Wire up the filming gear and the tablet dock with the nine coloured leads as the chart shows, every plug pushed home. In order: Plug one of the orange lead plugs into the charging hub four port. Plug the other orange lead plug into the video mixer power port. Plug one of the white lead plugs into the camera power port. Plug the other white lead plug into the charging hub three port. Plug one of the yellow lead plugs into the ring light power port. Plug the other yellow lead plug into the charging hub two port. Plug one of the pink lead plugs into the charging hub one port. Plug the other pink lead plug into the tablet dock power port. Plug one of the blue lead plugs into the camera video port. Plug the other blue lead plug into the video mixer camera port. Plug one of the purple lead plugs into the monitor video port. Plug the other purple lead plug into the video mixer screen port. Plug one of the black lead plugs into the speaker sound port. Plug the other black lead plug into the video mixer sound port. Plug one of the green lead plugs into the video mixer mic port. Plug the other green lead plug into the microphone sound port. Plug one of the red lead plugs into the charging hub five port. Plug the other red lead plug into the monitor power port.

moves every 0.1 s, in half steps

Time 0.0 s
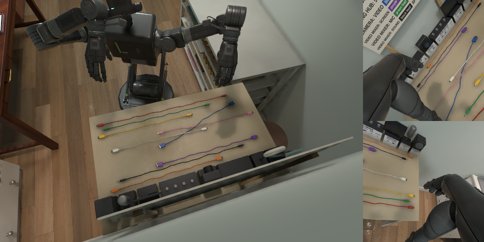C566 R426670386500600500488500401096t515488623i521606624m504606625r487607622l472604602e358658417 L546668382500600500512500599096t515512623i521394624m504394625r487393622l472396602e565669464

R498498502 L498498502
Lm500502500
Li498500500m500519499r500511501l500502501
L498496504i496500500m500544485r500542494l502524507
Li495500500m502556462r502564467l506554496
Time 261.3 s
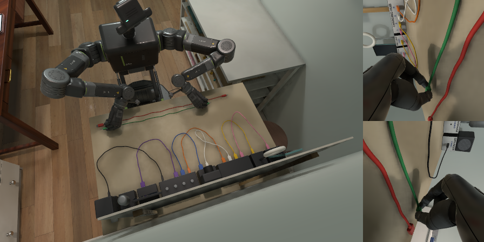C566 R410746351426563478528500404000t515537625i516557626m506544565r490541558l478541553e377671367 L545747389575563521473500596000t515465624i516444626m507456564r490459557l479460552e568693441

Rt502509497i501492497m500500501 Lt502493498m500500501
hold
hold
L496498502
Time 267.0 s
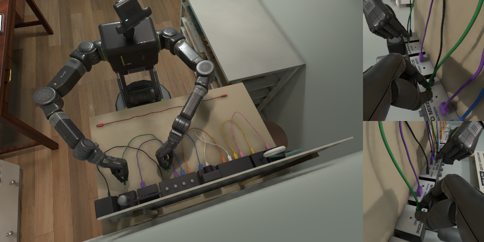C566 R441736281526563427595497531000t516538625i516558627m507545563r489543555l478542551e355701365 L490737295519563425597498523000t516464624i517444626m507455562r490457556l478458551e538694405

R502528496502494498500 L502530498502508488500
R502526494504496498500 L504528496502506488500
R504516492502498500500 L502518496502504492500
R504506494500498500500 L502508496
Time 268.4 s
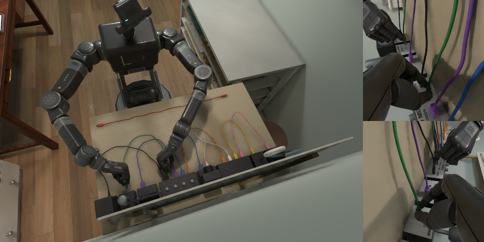C566 R442742278529565429594495534000t516538625i516558627m507545563r489543555l478542551e360706363 L491743292519562424598494520000t516464624i517444626m507455562r490457556l478458551e536700403

R502496494 L504496496
R502496494 L504498496
R502496494 L502498496
R502498494500498500500 L504498496500502500500
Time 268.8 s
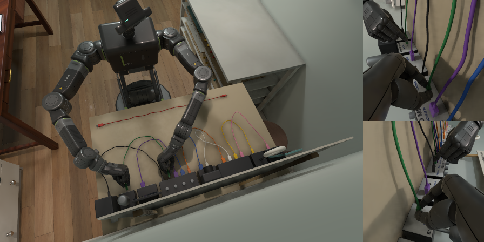C566 R442742276529565430594495534000t516538625i516558627m507545563r489543555l478542551e362707363 L492743290518562423598497521000t516464624i517444626m507455562r490457556l478458551e535702402

R502498494 L504496494
R502498494t501513496i502486495 L504496494
R500498494t500515495i502484494 L504498496t500489496i501513495
Rt500517494i502482493 L506500496t500487495i502515494
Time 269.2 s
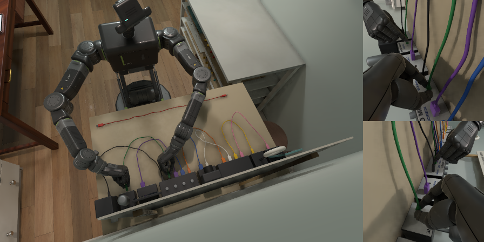C566 R442742275530565430594495535000t517538625i516557626m507545563r489543555l478542551e364707362 L492742289518562423598496520000t517464624i516444626m507455562r490457556l478458551e534703402

R500500496t501519492i503481492 Lt500485495i502516494
Rt501521491i504479491 Lt501482494i503517493
Rt501522491i504478491 Lt501480493i504519492
Rt501521492 Lt501480492i504520491
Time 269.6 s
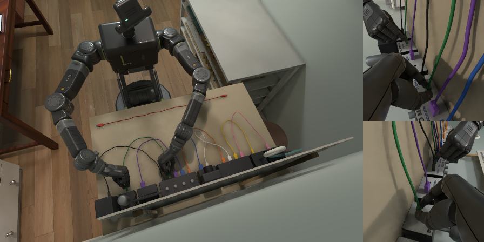C566 R443742274529565430594495535000t516538624i516557626m507545563r489543555l478542551e364708362 L492743289518562423598496520000t516463624i517444626m507455562r490457556l478458551e534704402

L502496500
Rt502522491i504476489 Lt501479491i502522490
R502498496498500500500t503529487i505469485 L502496496500498500500t503472488i506528486
R502498490t503529486i506469484 L504496492502494500500t503472487i506529485
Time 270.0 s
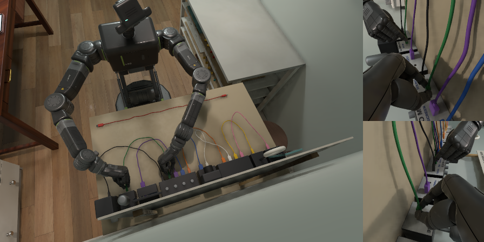C566 R443742274529565430594495535000t516538624i516557626m507545563r489543555l478542551e364708362 L492743289518562423598496520000t516463624i516444626m507455562r490457556l478458551e533704401

R503498486496502498500t502530486 L504494490504492500500
R503500484 L504496490504490502500t503472487
R503500484496504500500 L504498490502492502500
R503500486496506500500 L506498488500494500500
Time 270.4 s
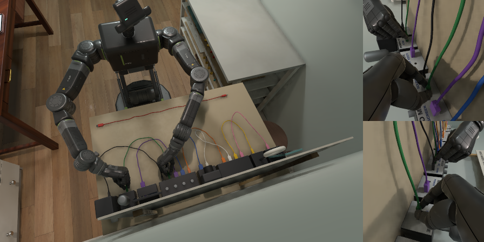C566 R443742273530564429594495535000t517539624i516557626m507545563r489543555l478542551e366709362 L492742288521565427597497525000t516463624i516444626m507455562r490457556l478458551e531702400

R501500486494502500500 L510500488498498498500
R498500488494498500500 L512500490494502498500
R498498488496496500500 L514498493496506500500
R499498486500494500500 L514498493500506500500
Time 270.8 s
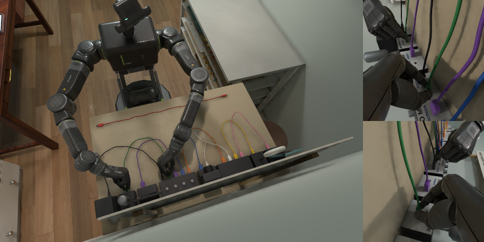C566 R443742272531562428593496536000t517539624i516557626m507545563r489543555l478542551e367710361 L492742288520564425597497523000t517462624i516444626m507455562r490457556l478458551e531704400

R499496484504498500500 L512498490504502500500
R501496486506504502500 L510496490504496500500
R502496488502510502500 L506496490502492500500
R504498488498512500500 L504498492500488500500
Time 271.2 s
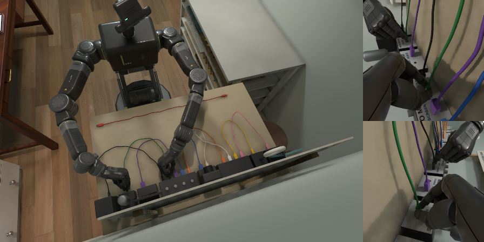C566 R443742272530565430593495536000t518539624i516557626m507545563r489543555l478542551e369709361 L492742287520566428597496524000t517462624i516444626m507455562r490457556l478458551e529703399

R502498488494508498500 L506498492496492500500
R500500488494502498500 L508500492494500498500
R500500488494498500500 L510500492
R500498488496500500500
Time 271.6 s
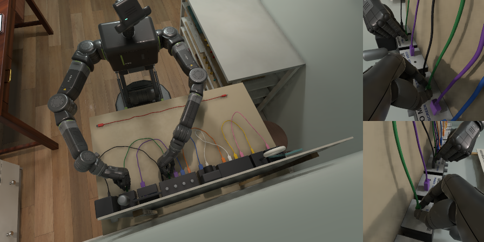C566 R443742272530563429594495535000t518539624i516557626m507545563r489543555l478542551e368709361 L492742287522565427597496525000t517462624i516444626m507455562r490457556l478458551e529703399

L510498492
Lt501473488i506530485
Rt500525489i505472487 Lt501476490i505526488
Rt500511496i502488496 Lt500490497i502511496
R500498490t500499500i500501500 L508498494t500501500i500499500
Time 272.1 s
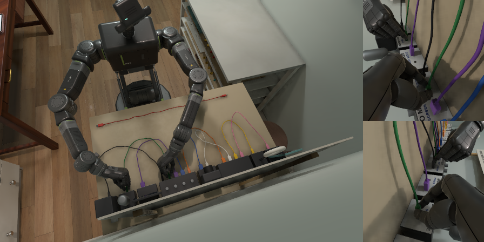C566 R443742272530563428594495535000t519539624i516558626m507545563r489543555l478542551e368709361 L492742287521565427597496525000t517463624i516444626m507455562r490457556l478458551e529703399

R502500496 L506498496t500501500
R502498502500500500500t499498500i499501500 L504500500500500500500t500502500i500499500
R500496512t499498500i499501500 L500498508t500502500i500499500
R499492516t500496500i500504500 L499494514t500503500i499498499
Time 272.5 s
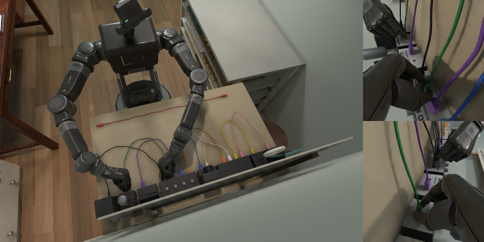C566 R443742272530563429594495534002t518536625i515560627m507545563r489543555l478542551e366709361 L493743286522565427597496525002t516465624i516441626m507455562r490457556l478458551e530703399

R499492516i500503499 L497494516t500504500
R499492516t500498500m500500502r500499501l500499501 L497494516
R497490516t498499500i500500499m500501504r500499502 L497492516t501503500i500499500
R495486516i500499500m500500505r500498506l501498505 L497486516
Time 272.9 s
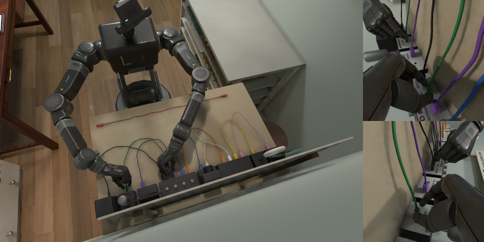C566 R443741275530563428594495534006t518533625i516563625m507545565r490542557l477541552e363708362 L492742289522565427597496525006t517468624i516440625m507455562r490457556l478458551e533701401

R495478518500502500500t497499500m500498507r500499504l501499504 L501478520500498500500
R493472522500504500500m500498506r500499507l502498504 L507472526500494500500t500499500m500500502r500501502l500501501
R491470532500512502500i500499500m500500503l501500505 L520468539500488500500t499498500m500503504r500503503l501503503
R486472541500520502500t499500500m500500502r500499505e455450516 L532472553500480500500t498499500m500501506r500502506l501502505e535432535
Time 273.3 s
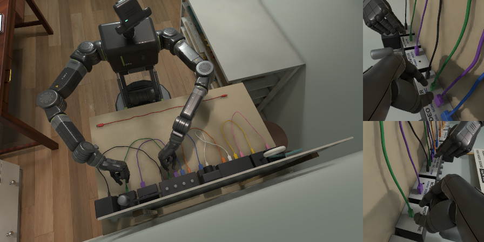C566 R441736280525563427596496528005t515533625i516561626m507544571r490541564l479539558e357704364 L495737295526565428595496531004t517467624i516439625m507457565r490459558l478460553e538694404

R482476547500526500500m500500502r500500502 L541478566500476500500m499501508r500501504e544436546
R480482549502528500500r500500501l500500501 L543482570500474502500m499500507r500500503e546462546
R480488549502526502500m499500502 L543488568500472502500r500500502l500499503e544486542
R482490547502524502500e481438523 L544488562500474500500t500500501r500500502e542496542
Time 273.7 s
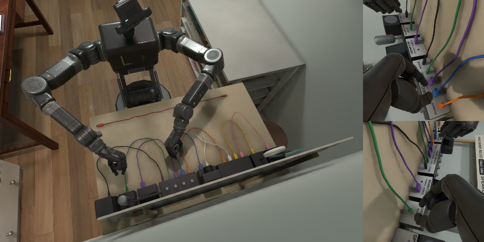C566 R436733289510563423599496510005t515533624i516561626m506544574r490540566l478539560e348688370 L505733309539564434587496549004t515467624i516439625m506457572r490460562l478460557e548684415

R484492545502524500500m500500501e479472519 L540490558498476500500m500499502r500500502l500500503e537500537
R484494545502524500500e475504513 L540490558498476500500r500500502e534498539
R478492549500530500500 L545490568500472500500r500500502
R474494559500536500500 L557492582500466500500r500500502
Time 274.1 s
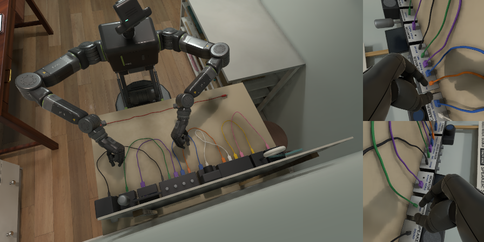C566 R431732299495564423599496490005t515533624i516561626m507544574r490540566l478539560e342687374 L514732323551564442576497564004t515467625i516439625m506456574r490460565l478461559e556684424

R473492563500538500500 L562494591500462500500
R473494565500538502500 L564496591500462500500
R471496563500538502500 L563498589500462500500
R471498563500538502500 L563500589500462500500e528504553
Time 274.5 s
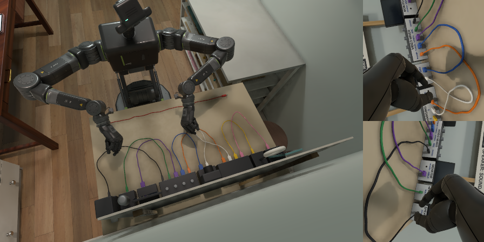C566 R424731313474564428593497464005t515533624i516561626m507544574r490540566l478539560e339689375 L528731343565564458556498583004t515467625i516439625m506456574r490460566l478461559e565686437

R471498563500538502500e514488493 L563500589500462500500e522500555
R471498563502538502500e520484491 L565500589500462498500
R473496563502538502500e525484487 L565498589500462498500
R471502563502540504500e531488481 L564502591502462500500
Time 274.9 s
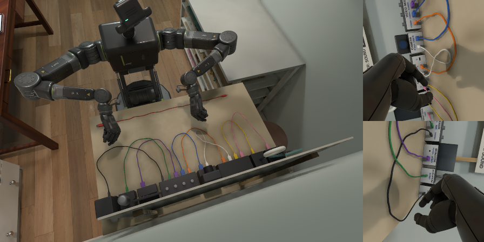C566 R417731326455564438580497440005t515533624i516561626m507544574r490540566l478539560e341687374 L542731362574563476532499595004t515467625i516439625m506456574r490460566l478461559e570688449

R472502561502538504500e537486481 L565500587502462500500
R474504559502536504500e537486481 L561502582502464500500
R474504555502534502500e535488483 L557506580500466498500
R474510553502532502500e537492483 L553510576500468498500
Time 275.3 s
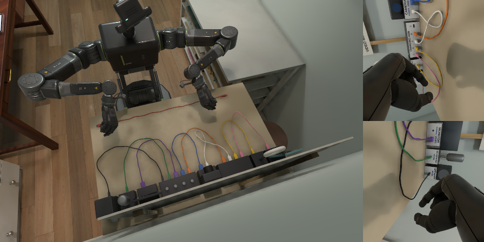C566 R411732339441564451562497422005t515533624i516561626m507544574r490540566l478539560e347685371 L555732380577563495507500600004t515467625i516439625m506456574r490460566l478461559e573691462

R476516549504532504500e539490482 L551514570502470500500
R478514545502530504500e541482484 L549512564502472500500
R478514545502530502500e541476488 L547514566500472500500e502522548
R476514547502528502500e540476492 L547514566500472498500
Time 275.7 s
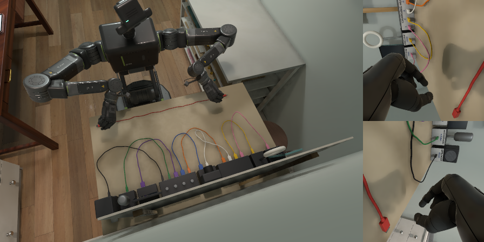C566 R406735349431564465544499410005t515533624i516561626m507544574r490540566l478539560e355682368 L566736394577563511486500599004t515467625i516439625m506456574r490460566l478461559e574696473

R478510543502526502500e540466494 L542508560500474498500
R481514535502522502500e536462499 L536512551500478500500
R485508523502516502500e528464503 L527506535500484500500
R489504518502512502500e520480501 L515504525500490500500
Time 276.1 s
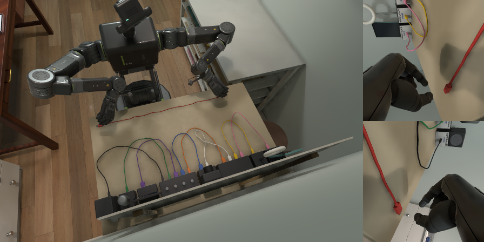C566 R402737356426563476531500405005t515533624i516561626m507544574r490540566l478539560e362675368 L573738404574563521473500596004t515467625i516439625m506456574r490460566l478461559e574700482

R494500510500506500500e510490500 L506500512
hold
hold
hold
hold
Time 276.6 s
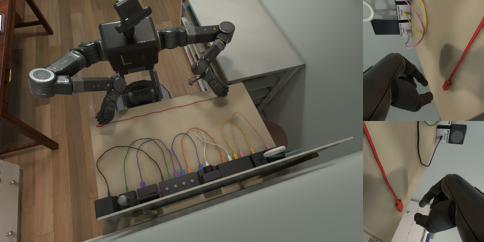C566 R402737357426563477529500404005t515533624i516561626m507544574r490540566l478539560e363673368 L574738405574563522472500596004t515467625i516439625m506456574r490460566l478461559e574700484

hold
L496496500
R498500500
L496496500
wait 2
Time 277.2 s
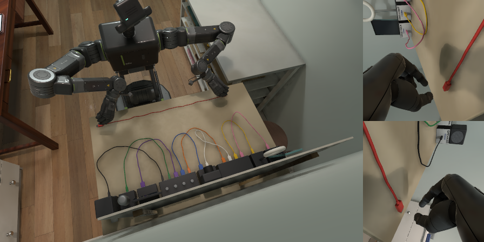C566 R402738356426563477529500404005t515533624i516561626m507544574r490540566l478539560e363674368 L573738405574563522472500596004t515467625i516439625m506456574r490460566l478461559e574700483

R498506502t500498500i500501500e506496500 L498502502t500502500i500498500
R496514502t500494500i499506500e510492500 L498510502t500504500i500497500
R496524502502502500500e518494499 L498522502
R498530502e524492497 L498530504502502498500i499498500
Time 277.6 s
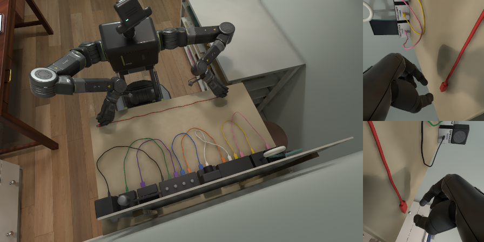C566 R402741357426563478529500404011t515528625i515565626m507544574r490540566l478539560e365672368 L573741405574563522472500596009t515470625i516437625m506456574r490460566l478461559e574701483

R498532502e528490497 L498532504
R498530500e522500495 L498530502500502500500
R498524500e512510492 L498522502
R498518502e506514492 L498516502
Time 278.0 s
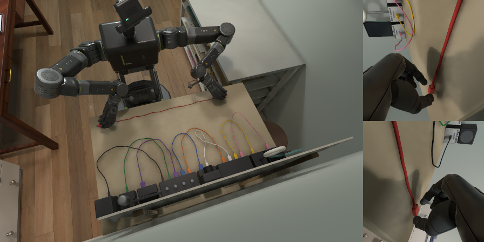C566 R402747356425563478529501404013t515527624i515567626m507544575r490540566l478539560e369672367 L573747405575563521473500596010t515471625i515436625m506456574r490460566l478461559e574701483

R496510502e504510496 L498510502
R498504502e502502498 L498504500
R498502500e502498500
Re500500500
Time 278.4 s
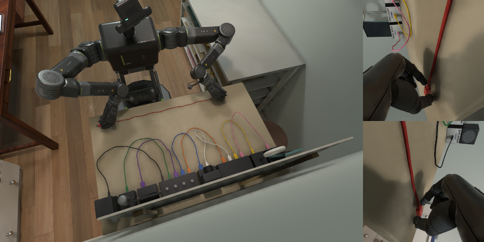C566 R402749357425563478529500404013t514527624i515567626m507544575r490540566l478539560e370673366 L573749405575563521473500596010t514471625i515437625m506456574r490460566l478461559e574702482

Lt501499500i500499500
hold
Rt501504500i501496500 Lt501495499i500502500
Rt501506500i501494500 Lt500493499i500504500
Lt500494500
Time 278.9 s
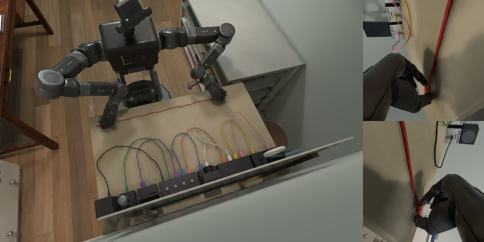C566 R402749356425563478529500404009t515530625i515565626m507544574r490540566l478539560e370673366 L573749405575563521473500596004t515466624i515438626m506456574r490460566l478461559e574702482

R498500502t500505500i501492500 Li500505500
Rt500505500i501492500 Lt501497500i501506500
Rt500505500i501491499 Lt500496500i501506500
Rt500502499i501493498 Lt500495500
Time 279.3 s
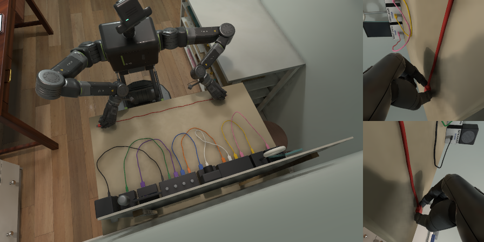C566 R402749356426563478529500404004t515533625i515561627m507544574r490540566l478539560e370673366 L573749405575563521473500596001t515464625i515441627m506456574r490460566l478461559e574702482

Rt501506498i502489497m500500499r500500499l501500499 Lt500496499i501507498l501500500
Rt501511496i502485495m500500497r500500497l501500497 Lt501491497i502511496m500500497r500500498l501500498
Rt502514495i503483494 Lt502487495i503515494r500500497
Rm500500497r500500497 Lm500500497l501500497
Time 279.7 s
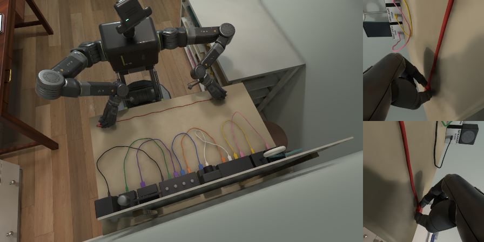C566 R402749356425563478529500404003t515534624i515560626m507544572r490540563l479539557e370673366 L573749405575563521473500596000t515463624i516442626m506456572r490460564l479460557e574702482

Rt501514496i503483494m500500497r500500497l501500497 Lt502486495i503515495m500500497r500500497
Rt501513496m500500497 Lm500500497r500500497l501500498
R496496502m500500497r500500497 L498496502m500500497l500500498
R498492502m500500497r500501497l500500498 L498492502m500500497r500500497l500500498
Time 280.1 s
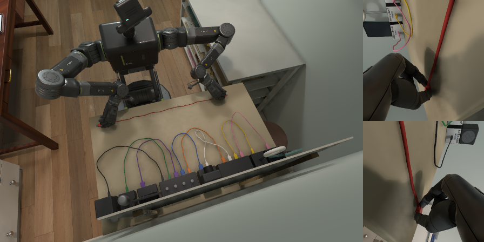C566 R402749356425563478529500404003t515534624i516559626m507544568r490540560l479539554e370673367 L573749405575563521473500596000t515462624i517442626m506456568r490460561l479460555e574702483

R498488502t501512497i502486496m500500497l500500498 L496488502
R498486502t501508498i501490497m500500497r500501497l500501498 L498484502t502489496i501514495m500500497r500499497l500499498
R498490502t501507498i501491497m500500497r500501499 L498488502t501493498i500510497m500500497l500499498
R498494502t501508498m500500499l500501500 Lt501494498i500508497
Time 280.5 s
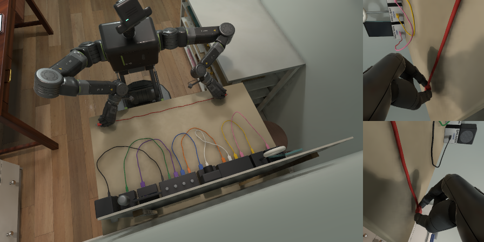C566 R402747357425563478529501404004t515533625i516559626m507544565r490541558l479540552e369672367 L573747406575563521473500596000t515463624i516442626m506456565r490459558l479459552e574702483

Ri501492498 Lm500500499r500498500
Rr500501501 Lm500500501l500500501
Rt501511497i501490497 Lt501491497i501509497
R498494500i502488496r500501499l500501500 L498492502t502489497i502510497m501500500r500499499l500499500
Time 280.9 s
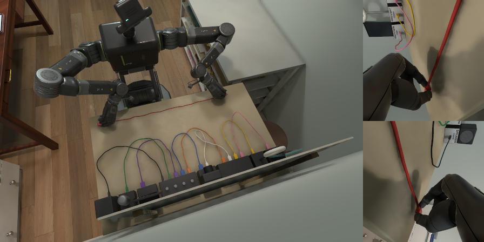C566 R402746357425563478529501404004t515533625i515559627m507544565r490542558l478540553e369672367 L573747405575563521473500596000t515464624i516442626m506456565r490458558l478459553e574702483

R498490500t501511497m500501499l500501499 L496488500m500500498l500499499
R496482500500494500500m500501498r499501498 L492480498500506500500i502511497r499499498
R496478498500488500500l500501499 L484474493498514500500l500500499
R494472494498480500500 L476468489498522500500
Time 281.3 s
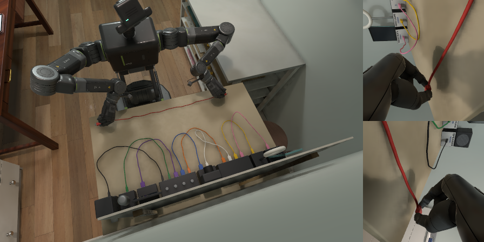C566 R402743356427563474534500406004t515533625i516559626m507545563r490543557l478542552e366670369 L571743404576563516479500598000t515463624i517442626m506456563r490457556l478458552e574702484

R494470492498474498500 L469468483498530500500
R494476492500476498500 L461466476498534500500
R496488496 L457468474498534500500
R498496498500496500500 L471480483500524500500
